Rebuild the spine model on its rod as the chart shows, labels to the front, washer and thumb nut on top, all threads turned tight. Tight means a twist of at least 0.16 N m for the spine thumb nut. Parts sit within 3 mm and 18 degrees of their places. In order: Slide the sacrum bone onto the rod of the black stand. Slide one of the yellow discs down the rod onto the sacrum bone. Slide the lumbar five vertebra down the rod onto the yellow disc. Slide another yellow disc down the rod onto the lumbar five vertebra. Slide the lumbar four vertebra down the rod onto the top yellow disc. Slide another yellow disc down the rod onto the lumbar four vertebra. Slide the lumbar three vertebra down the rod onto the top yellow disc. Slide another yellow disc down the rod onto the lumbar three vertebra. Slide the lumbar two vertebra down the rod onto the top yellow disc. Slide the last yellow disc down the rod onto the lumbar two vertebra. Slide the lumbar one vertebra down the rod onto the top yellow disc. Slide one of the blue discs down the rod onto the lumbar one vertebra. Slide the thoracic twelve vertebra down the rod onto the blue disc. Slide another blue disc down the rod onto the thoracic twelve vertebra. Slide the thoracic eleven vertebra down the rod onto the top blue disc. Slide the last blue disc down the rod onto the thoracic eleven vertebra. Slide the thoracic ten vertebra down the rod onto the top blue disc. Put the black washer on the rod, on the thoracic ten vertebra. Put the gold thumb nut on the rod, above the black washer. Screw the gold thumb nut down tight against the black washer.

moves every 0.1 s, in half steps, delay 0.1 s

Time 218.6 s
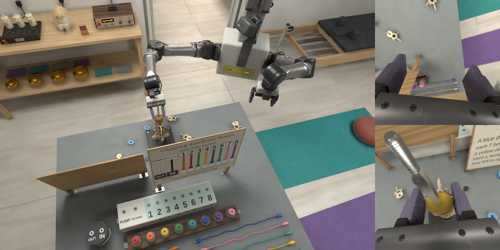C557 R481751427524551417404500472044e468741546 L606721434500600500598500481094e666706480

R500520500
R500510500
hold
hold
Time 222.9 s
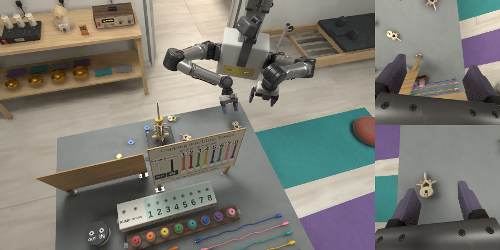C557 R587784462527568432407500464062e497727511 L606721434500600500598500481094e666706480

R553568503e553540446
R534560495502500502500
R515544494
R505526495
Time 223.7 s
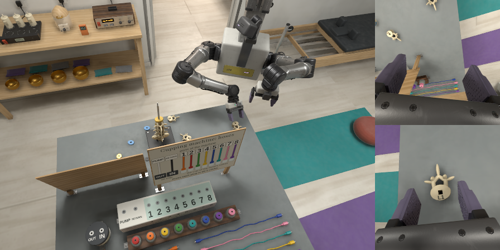C557 R598800462526570434407500463062e510738497 L606721434500600500598500481094e666706480

R501512496502498500500
R503526490
R504536487e507524489
R504540487e509524489
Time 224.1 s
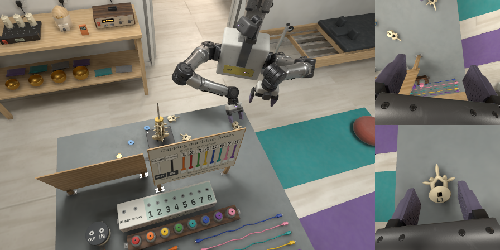C557 R598804460527571435407500462062e510741497 L606721434500600500598500481094e666706480

R502534488
R501526492
R501514496
R500506500
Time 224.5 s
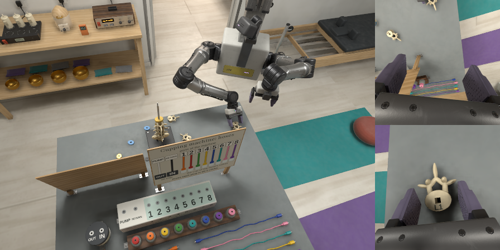C557 R599810458527571435407500462062e512746495 L606721434500600500598500481094e666706480

hold
hold
R500500500500500500468
hold
hold
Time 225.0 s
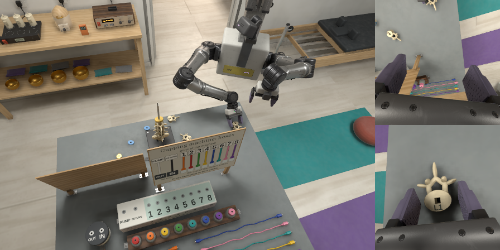C557 R599811458527571435407500462062e512746495 L606721434500600500598500481094e666706480

hold
hold
hold
hold
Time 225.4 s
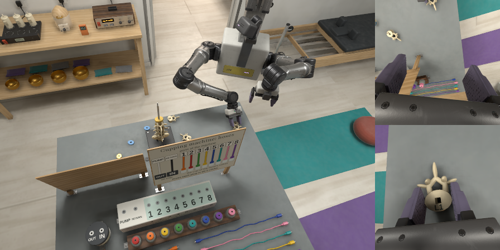C557 R599811458527571435407500462042e512747495 L606721434500600500598500481094e666706480

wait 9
R500484500
R498466498
R487446496e486454518
R475428493e476440530
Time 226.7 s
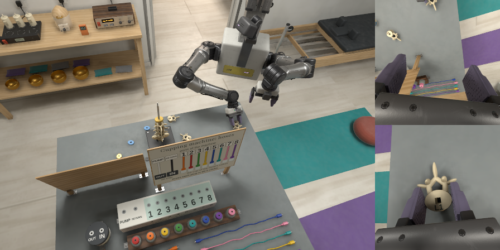C557 R599807458527571435407500462042e511744495 L606721434500600500598500481094e666706480

R460418489502502500500e462434544
R448414487e453440553
R437416484500502500500e448448560
R433418481e448454564
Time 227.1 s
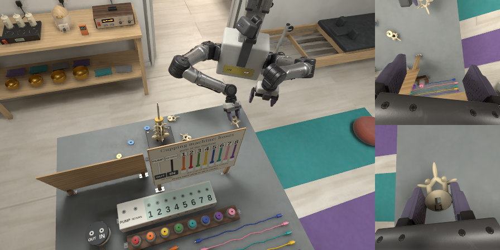C557 R591790456526571435407501463042e503731504 L606721434500600500598500481094e666706480

R429422479500502500500e450464565
R427424480e452472563
R427426480500502500500e456478561
R427424480498504500500e461484556
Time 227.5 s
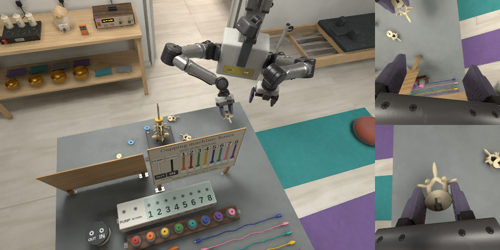C557 R575773452526571435407501464042e492723518 L606721434500600500598500481094e666706480

R427426480e467490551
R427426480500502500500e470492546
R427426480
R427424480500504500500
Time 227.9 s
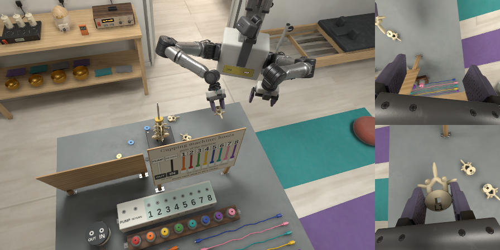C557 R559757448524571434406501466042e484720530 L606721434500600500598500481094e666706480

R427426480
R427424482
R427426480500502500500
R425426480500504500500e498490514
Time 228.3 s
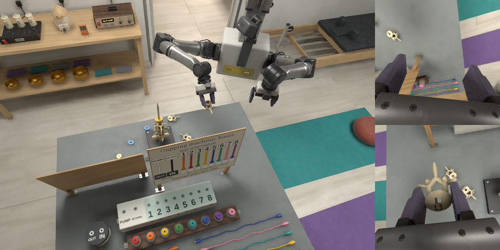C557 R543740444523571434405501467042e480720536 L606721434500600500598500481094e667706480

R425428480e502488512
R423430480
R418438477498504500500
R414446475
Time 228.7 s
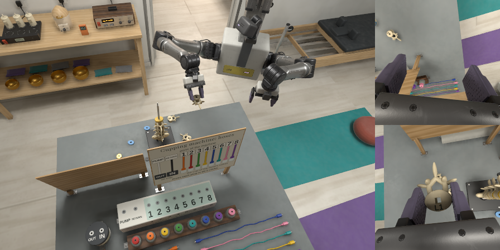C557 R526724439523571434405501469042e480719538 L606721434500600500598500481094e666706480

R408456474500504502500
R402468475
R399480473
R399492473498502500500
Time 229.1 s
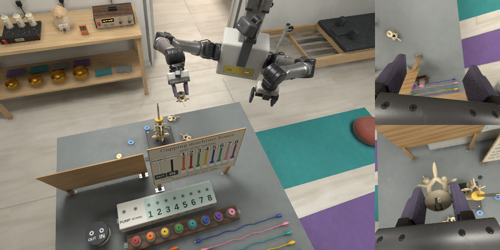C557 R506714434521571433404501471042e481719536 L606721434500600500598500481094e666706480

R408504474498504500500
R420508479
R441508484
R464506489
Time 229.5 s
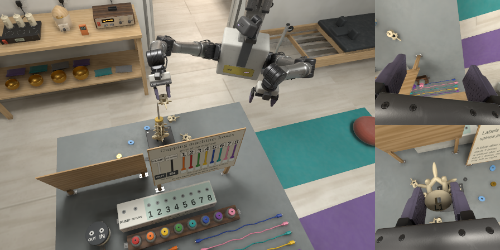C557 R485714429520571432404501472042e483721531 L606721434500600500598500481094e666706480

R483504494
hold
hold
hold
R500508502500502500500
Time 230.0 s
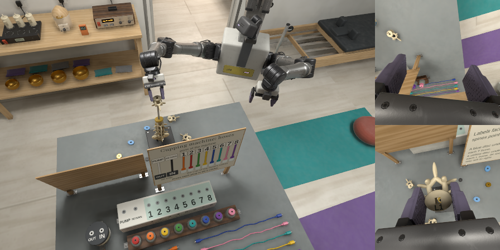C557 R481715427520571432404500473042e484722529 L606721434500600500598500481094e666706480

R500516502e492498513
R500520502500502500500e490502514
R500518500500502500500
R500516498
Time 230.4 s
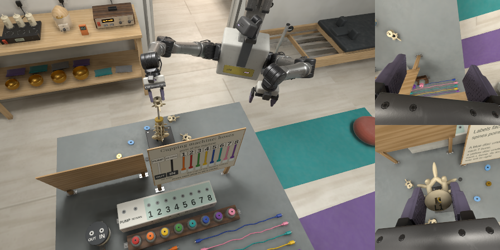C557 R481717428519571432403500474042e482722531 L606721434500600500598500481094e666706480

R500510500
hold
R500502500
hold
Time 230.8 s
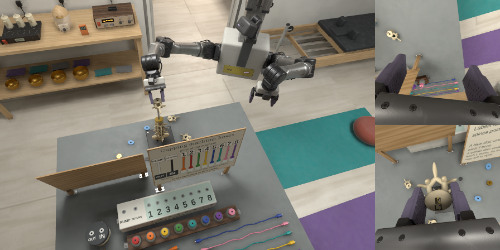C557 R480720428518571432403500474042e481723532 L606721434500600500598500481094e666706480

hold
R500510500
R500524500
R500536500
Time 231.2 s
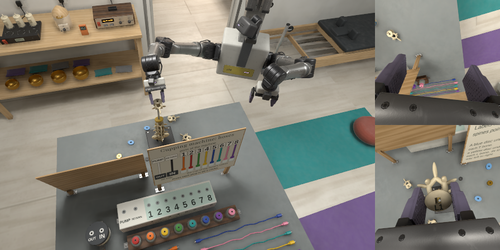C557 R481722428518571432403500474042e481724532 L606721434500600500598500481094e666706480

R500542500
R498560502
R500576500
R500584500
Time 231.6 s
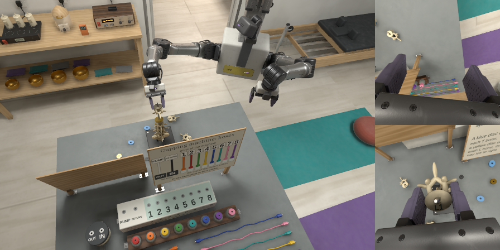C557 R480733428518571432403500474042e477729535 L606721434500600500598500481094e666706480

R500578500
R500562500
R500544500
R500528500
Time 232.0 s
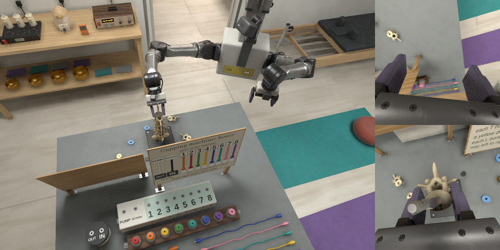C557 R481748428518571432403500474042e472736538 L606721434500600500598500481094e666706480

R500518502
R500508500
R500502500
R500500500
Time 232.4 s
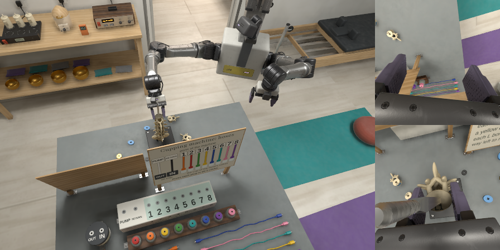C557 R481752428518571432403500474042e471738539 L606721434500600500598500481094e666706480

hold
R500500500500500500517
hold
hold
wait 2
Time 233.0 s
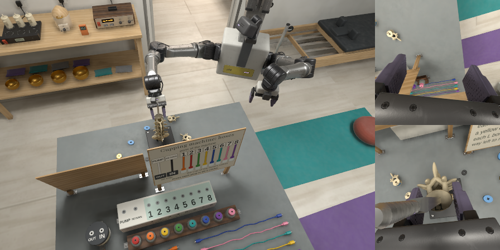C557 R481752428518571432403500474051e471738539 L606721434500600500598500481094e666706480

hold
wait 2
R500498502
R496492513
R489488524e493490523
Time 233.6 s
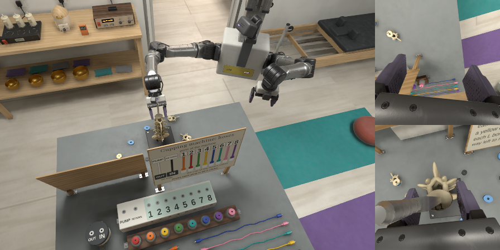C557 R481751428518571432403500474059e471738539 L606721434500600500598500481094e666706480

R477492535e486496534
R465502539500502500500
R448524533496506501500
R436546521494510499500
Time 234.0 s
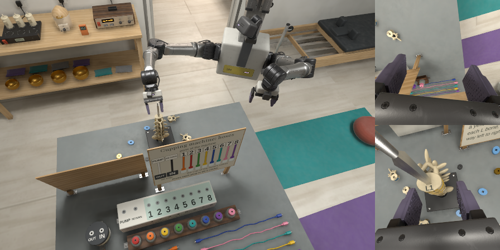C557 R474751435517570431403500475059e469738545 L606721434500600500598500481094e666706480

R428564508492514497500
R427574498490516497500
R426578492488518500500
R428580490488520500500
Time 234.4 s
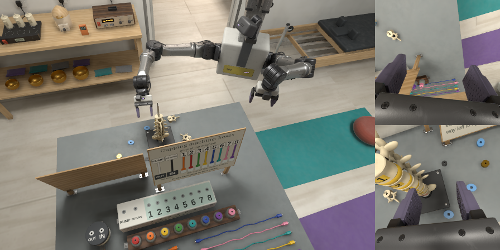C557 R459765437511565425401500486059e465746551 L606721434500600500598500481094e667706480

R432582487488520500500
R433584485488518500500
R437584482488518500500
R443586480488518500500e505530475
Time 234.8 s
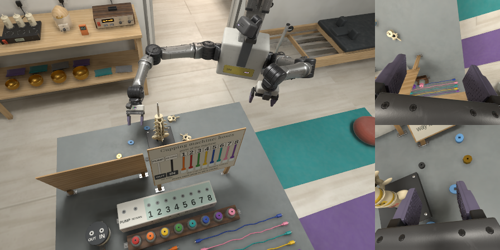C557 R444783434500558419400500500059e464754551 L606721434500600500598500481094e666706480

R457580478490516501500
R473570477492514501500
R485554480494510501500
R494534485
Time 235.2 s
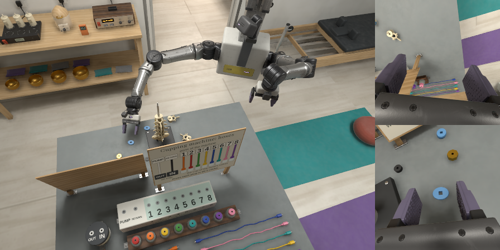C557 R435800429491552415401500511059e465761545 L606721434500600500598500481094e667705480

R497516492
hold
R500500500
hold
R502502498
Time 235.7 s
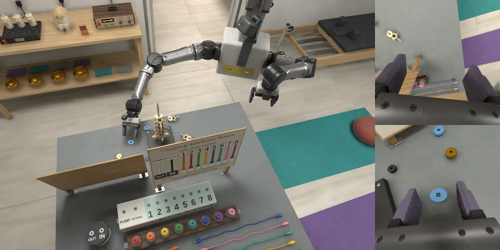C557 R435803428489552415401500512059e466763543 L606721434500600500598500481094e667705480

R501508492500502500500
R502518484500504500500
R503528477500504500500
R503534475500504500500
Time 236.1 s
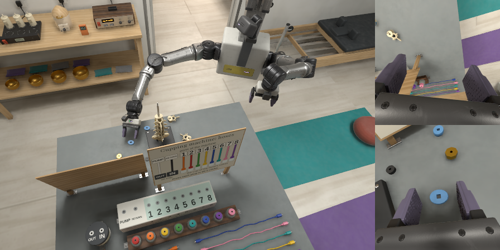C557 R435805426488552415401500514059e467764540 L606721434500600500598500481094e667705480

R500532482
R499524490
R499514496500502500500
hold
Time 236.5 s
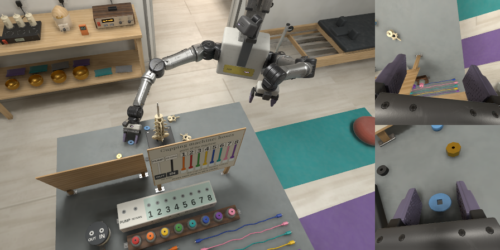C557 R435811422487552415401500515059e470768535 L606721434500600500598500481094e667705480

hold
hold
R498500500500500500468
hold
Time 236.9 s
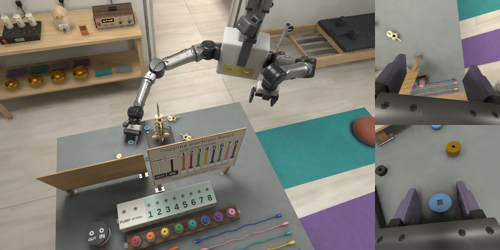C557 R435812422486552416401500516059e470768535 L606721434500600500598500481094e667705480

hold
hold
hold
hold
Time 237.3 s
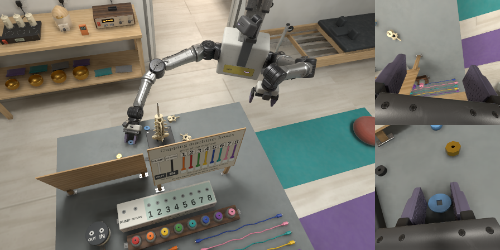C557 R435812422486552416401500516039e470769535 L606721434500600500598500481094e667705480

hold
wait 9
R500486500
R502470502
R505446503
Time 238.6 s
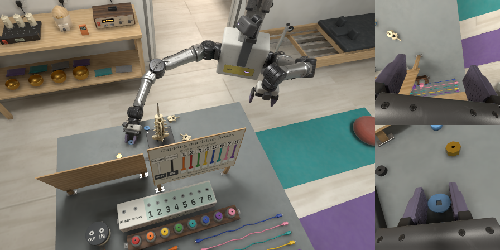C557 R435811422486552415401500516037e470768535 L606721434500600500598500481094e667705480

R511428505500498500500
R517414506500494500500
R521406509500492500500
R528402512500488500500
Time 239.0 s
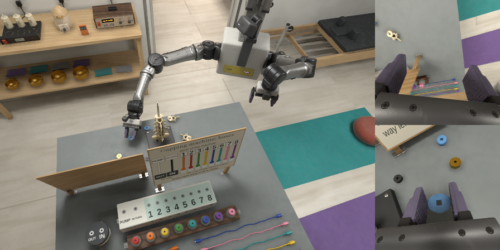C557 R437796423488551415401500515037e468759539 L606721434500600500598500481094e667705480

R532402514500486500500e493460525
R536402513500486500500e497460523
R536402515500486500500e497468521
R537404517500486500500e498468518
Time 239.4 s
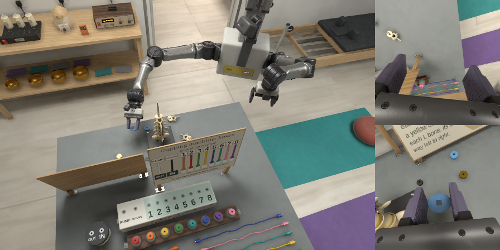C557 R444775426495551414400500505037e466751544 L606721434500600500598500481094e666706480

R536406515500486500500
R536404515500486500500
R536402515500486498500
R536404515500486498500
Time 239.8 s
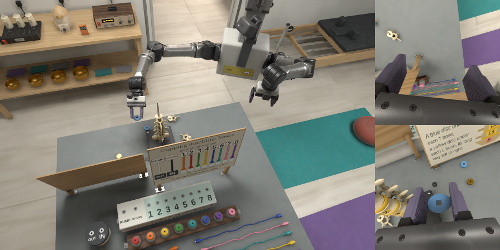C557 R452753429504551414400500495037e466744548 L606721434500600500598500481094e666706480

R538406515500486500500
R542406512500488500500
R545408508500488500500
R555416501500486500500e520456481
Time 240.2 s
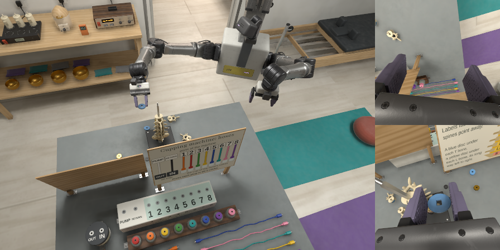C557 R461732433513551415401500485037e468737547 L606721434500600500598500481094e666706480

R561426492500486500500
R564450481500490500500
R561474474500494500500
R547492475500496500500
